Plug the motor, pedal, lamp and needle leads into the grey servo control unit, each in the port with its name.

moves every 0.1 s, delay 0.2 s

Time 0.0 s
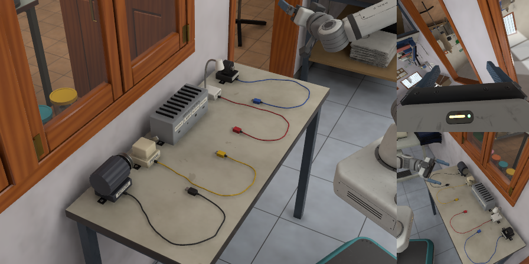C537 R569661619473507596410462478110e671622560

hold
R500501500
R498505502497501501500
R496512504492502504500
R493521506487504506500
R492529507482507509500
R488537507477509512500
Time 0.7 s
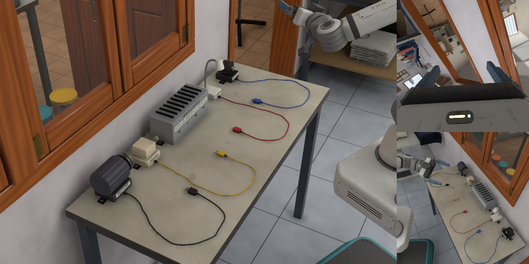C537 R567664620474513596411458482110e668622560

R485543506473511516500
R482548503469514519500
R478550500467518522500
R472551496466521524500
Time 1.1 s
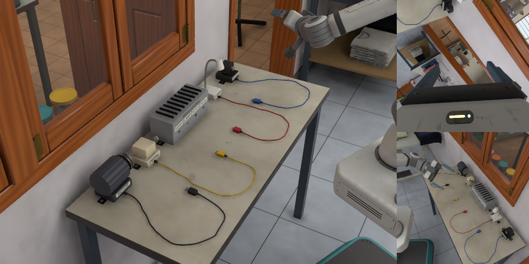C537 R562679623482539590420441510110e657621560

R467549494466523527500
R463545493466526528500
R460539494467528529500
R457534496468529529500
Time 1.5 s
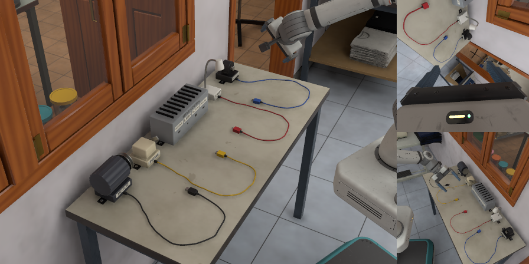C537 R551699621486572568453435559110e641622564

R455527499471529528500
R456520502473529526500
R459515505476527523500
R464511508480524520500
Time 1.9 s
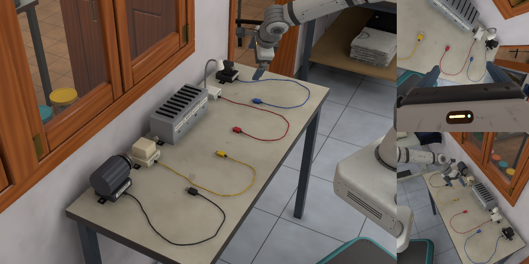C537 R533712620476588541506460591110e628625570

R470507510484521517500
R477504509488517514500
R484502507491511510500
R492501504495506505500
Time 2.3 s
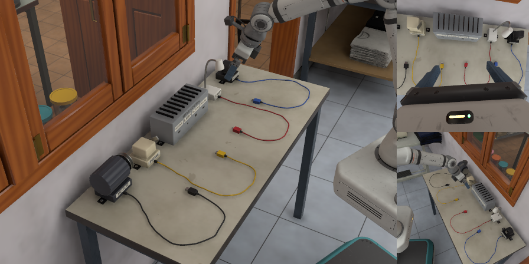C537 R519716623464589526544491590110e620628575

R497500501
hold
hold
hold
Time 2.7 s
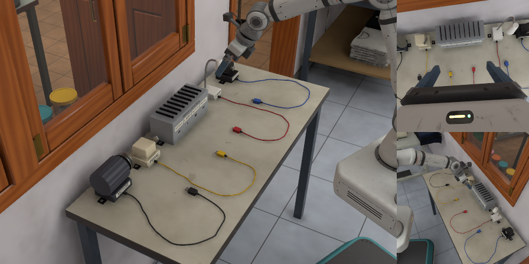C537 R516717625460588524551500586110e619629576

hold
R500502500
R500508500e500508500
R500516500e500517500
R500524500e500523500
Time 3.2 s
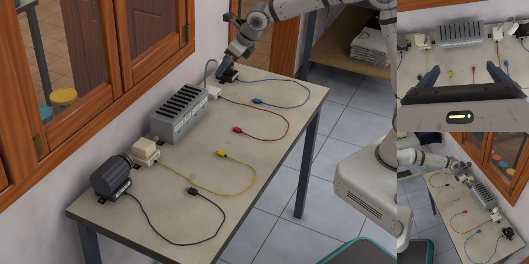C537 R516717624460588524551500586110e619629577

R500527500e499524501
R500528500e499524501
R500524500e500523500
R500521500e501522500
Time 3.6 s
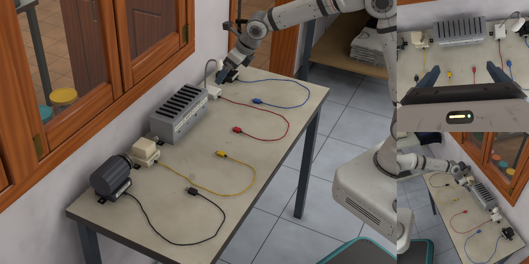C537 R516727624460588524551500586110e618639577

R500521500e501522500
R500522500e501523500
R500523500e501523500
R500522500e501523500
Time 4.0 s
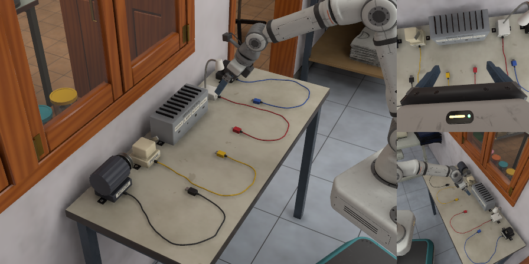C537 R516736624460588524551500586110e618648577

R500521500e501523500
R500517500e502522499
R500509500e502515499
hold
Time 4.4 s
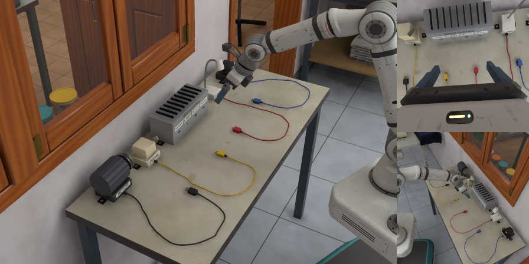C537 R516745625460588524551500586110e618657577

hold
hold
hold
hold
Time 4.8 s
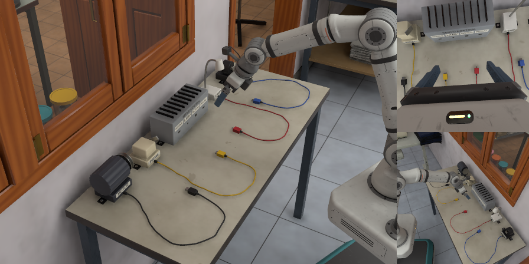C537 R516746625460588524551500586110e619659576

R505509502500501500460
R510518503500502500460
R515528506500502500460
R517533507500503501460
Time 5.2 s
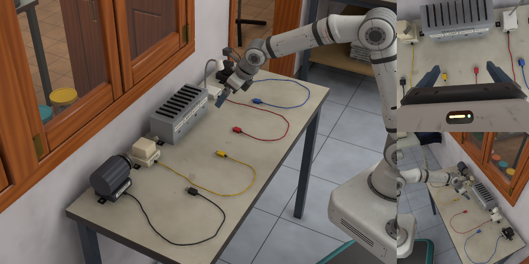C537 R518750625460588524552500586108e619659577

R521540508500504500460
R523543508500504500460
R521541508500503500463
R519536507500503500500
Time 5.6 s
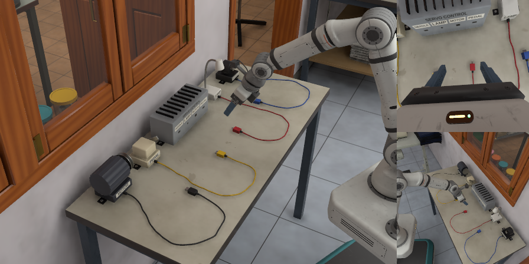C537 R525765628461588526556500583072e617660579

R515528506500503500500
R511521504
R506512502500501500500
R503505501
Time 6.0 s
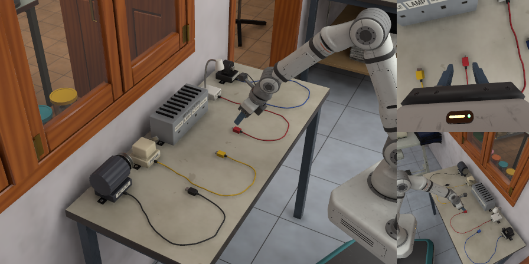C537 R532777631462588528559500581044e615662583

hold
hold
hold
R497507502
R495514505500499500500
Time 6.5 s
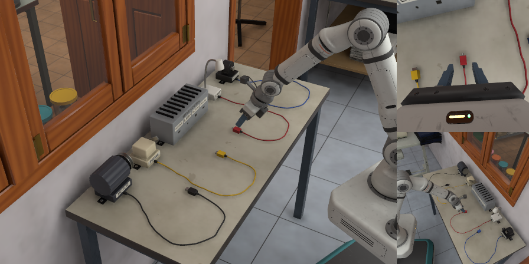C537 R532778631462588528559500581044e614662583

R493522506500498500500
R494522506500498500483
R495520504
R496514503500499500500
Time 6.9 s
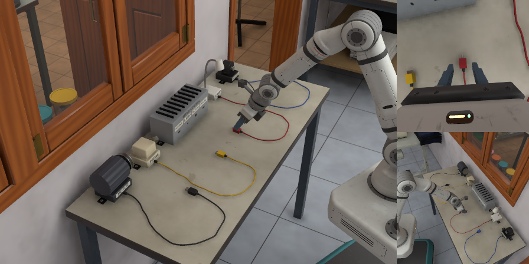C537 R530785633461588527557500582044e609666587

R497508501
hold
hold
R500499500500500500473
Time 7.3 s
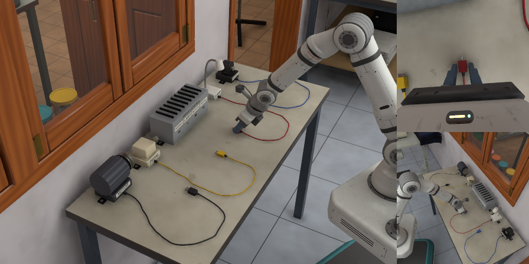C537 R529789634461588527557500582027e606668588

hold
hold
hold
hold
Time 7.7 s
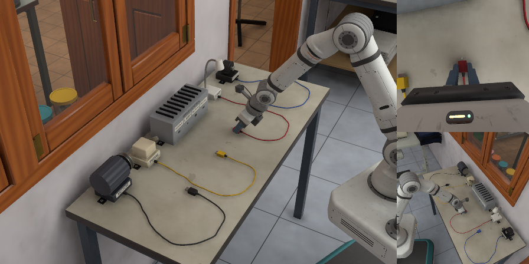C537 R529789634461588526557500582019e606668588

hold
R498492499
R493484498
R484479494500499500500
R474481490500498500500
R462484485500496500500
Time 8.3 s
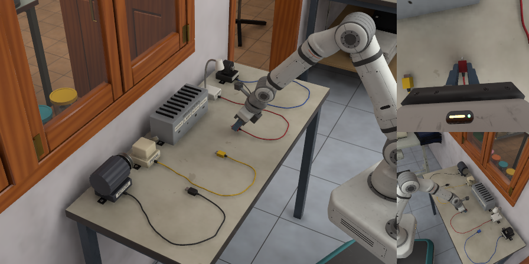C537 R526784633461588526556500583019e607667587

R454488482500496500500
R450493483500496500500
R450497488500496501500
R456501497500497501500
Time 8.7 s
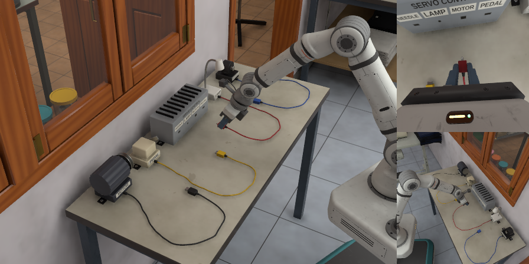C537 R509779627460589524552500585019e600670584

R463504505500498501500
R473505510
R481504510
R490502506
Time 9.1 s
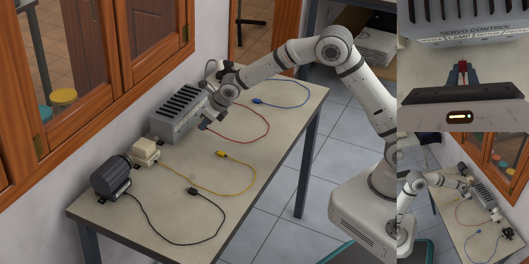C537 R494780627459588523550500587019e591678586

hold
R500500500
hold
hold
R496499502
